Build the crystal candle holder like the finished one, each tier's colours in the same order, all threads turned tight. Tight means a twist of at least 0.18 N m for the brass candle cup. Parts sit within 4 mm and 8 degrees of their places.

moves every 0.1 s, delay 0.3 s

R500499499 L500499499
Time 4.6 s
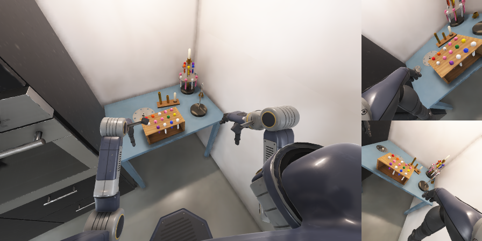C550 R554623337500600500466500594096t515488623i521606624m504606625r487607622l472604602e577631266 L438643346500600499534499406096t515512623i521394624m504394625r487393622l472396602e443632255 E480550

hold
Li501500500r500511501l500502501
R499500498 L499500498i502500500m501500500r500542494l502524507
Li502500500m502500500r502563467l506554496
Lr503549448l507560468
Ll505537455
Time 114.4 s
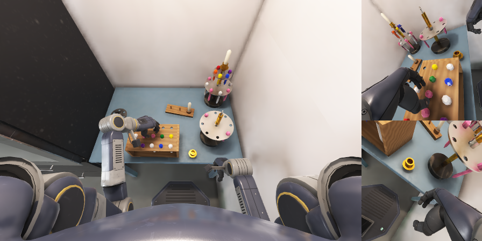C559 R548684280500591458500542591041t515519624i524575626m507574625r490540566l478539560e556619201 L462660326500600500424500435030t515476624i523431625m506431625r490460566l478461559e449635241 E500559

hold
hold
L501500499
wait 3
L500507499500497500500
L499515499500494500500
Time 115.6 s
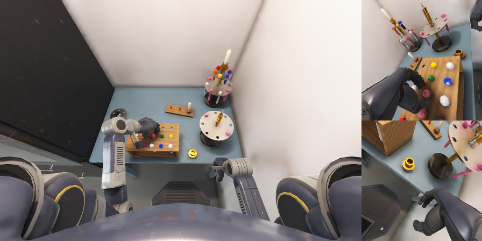C559 R548684280500591458500542591041t515519624i524575626m507574625r490540566l478539560e556619201 L463664326500600500427500431030t515476624i523431625m506431625r490460566l478461559e449635238 E500559

hold
Lt500496500i500503500m500504500
Lt500495500m500505500
L500500499t500495500i500503500m500505500
Lt500495500i500503500m500505500
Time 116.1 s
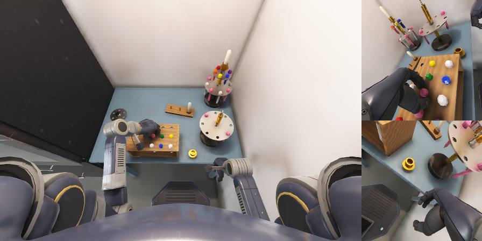C559 R548684280500591458500542591041t515519624i524575626m507574625r490540566l478539560e556619201 L463666326500600500427500431030t515476624i523431625m506431625r490460566l478461559e449634237 E500559

Lt500496500i500503500m500505500
Lt500496500i500504501m500505500
Lt500501500m500500499
Li500505500
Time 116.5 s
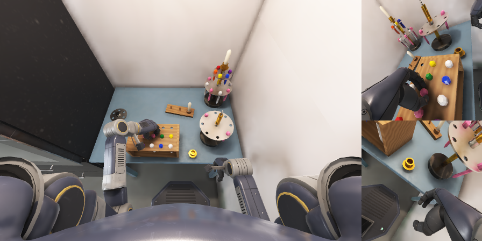C559 R548684280500591458500542591041t515519624i524575626m507574625r490540566l478539560e556619201 L463666326500600500427500431019t515470624i523435625m506437626r490460566l478461559e449634237 E500559

Li500507499
hold
Lt500494499i500501499m500501500
Lt501488497i499502499m500503499r500500498l501500498
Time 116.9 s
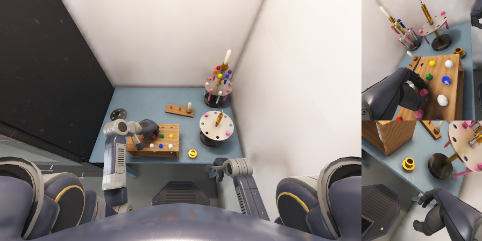C559 R548684280500591458500542591041t515519624i524575626m507574625r490540566l478539560e556619201 L463666326500600500427500431017t515471625i523440626m506438625r490460566l478461559e449634237 E500559

L499499499t501487496i499504498m500504498r500500497
L500496500t501492498m500503499l501499497
L500493500m500504499r500500497
L500492499r500500497l500500498
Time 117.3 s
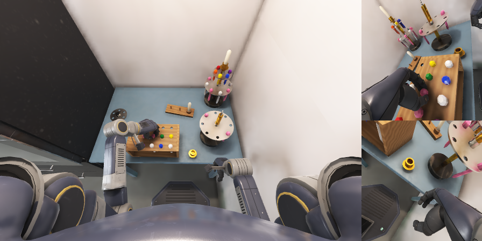C559 R548684280500591458500542591041t515519624i524575626m507574625r490540566l478539560e556619201 L463667326500600500427500431014t515468624i524440626m506438625r490460565l479461558e449634237 E500559

L500493499r500500497l500500498
L500493499
L500493499t501492498r500500497l500499498
L500494500
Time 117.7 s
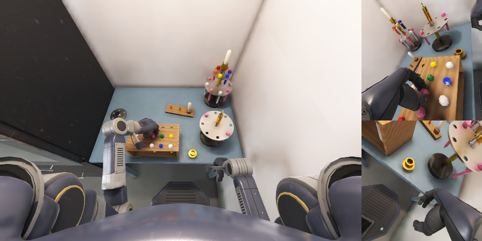C559 R548684280500591458500542591041t515519624i524575626m507574625r490540566l478539560e556619201 L463664326500600500427500431014t515469624i524441625m506439625r490460561l479460555e449634237 E500559

L500494500
L500493499r499499499l500499498
L500492499
L500489499
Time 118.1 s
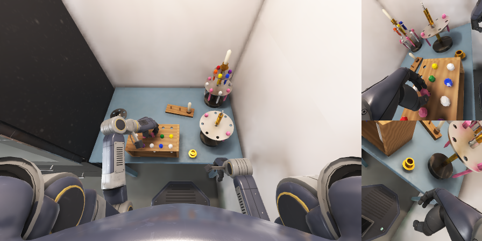C559 R548684280500591458500542591041t515519624i524575626m507574625r490540566l478539560e556619201 L463661326500600500427500431014t515469624i524441625m506439625r490460558l479459553e449635238 E500559

L500486499r500498499
L500481499
L500476499
L500473499
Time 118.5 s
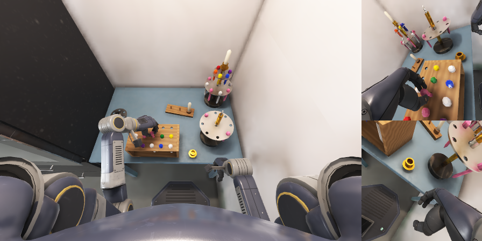C559 R548684280500591458500542591041t515519624i524575626m507574625r490540566l478539560e556619201 L463657326500600500427500431014t515469624i524441625m506439625r490459557l478458551e449635240 E500559

L500471499
L503469499
L510469499
L529472500
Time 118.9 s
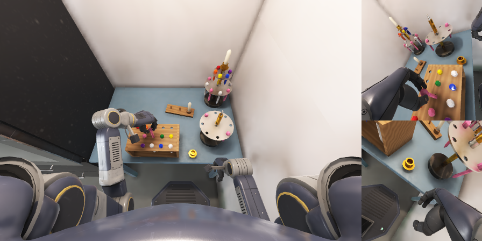C559 R548684280500591458500542591041t515519624i524575626m507574625r490540566l478539560e556619201 L463647326500600500427500431014t515469624i524441625m506439625r490457556l478458551e448635245 E500559

L548476500500501500500
L560481500500502500500
L564485500
L565489500500502499500
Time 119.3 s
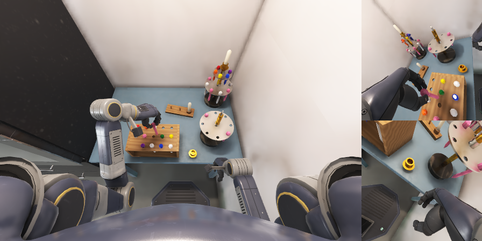C559 R548684280500591458500542591041t515519624i524575626m507574625r490540566l478539560e556619201 L471634326500600500427500431014t515469624i524441625m506439625r490457556l478458551e448635254 E500559

L565491499500502499500t502491498m500504498
L566494499t502489497i499506498m500505497
L565496500500501500500t502488497
L560498500500502499500m500505498r500499499
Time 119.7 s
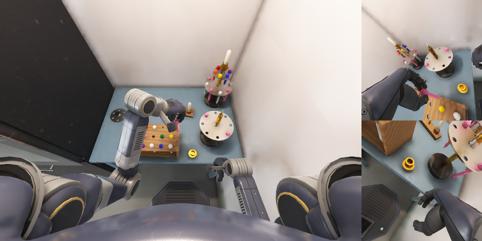C559 R548684280500591458500542591041t515519624i524575626m507574625r490540566l478539560e556619201 L499628327500600500425500433014t515469624i524441625m506439625r490457556l478458551e450633265 E500559

L552501500
L535506499
L519509499
L507506499t501491497m500504498
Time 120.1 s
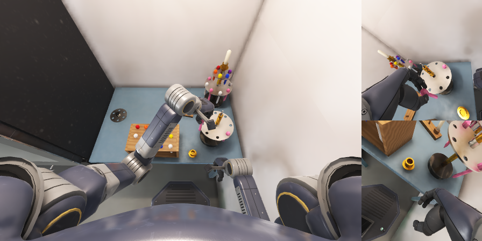C559 R548684280500591458500542591041t515519624i524575626m507574625r490540566l478539560e556619201 L527627327500600500424499435014t516468624i524441625m506439624r490457556l478458551e459628276 E500559

Lt501492498i499505499m500503499
L498500500
hold
hold
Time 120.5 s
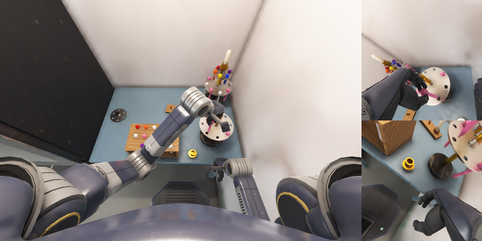C559 R548684280500591458500542591041t515519624i524575626m507574625r490540566l478539560e556619201 L535629327500600500424500435014t516469624i524441625m506439624r490457556l478458551e463626278 E500559

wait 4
L499499499
hold
hold
L498504499
L498510498
L499515498
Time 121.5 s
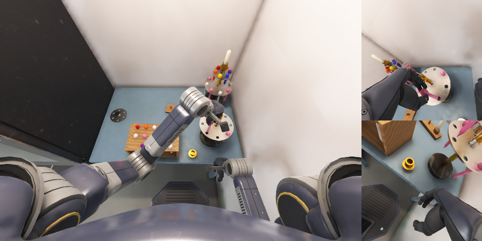C559 R548684280500591458500542591041t515519624i524575626m507574625r490540566l478539560e556619201 L535630327500600500424500435014t516469624i524441626m506439625r490457556l478458551e463626278 E500559

L499519499
L499528499
L500537499
L500539499
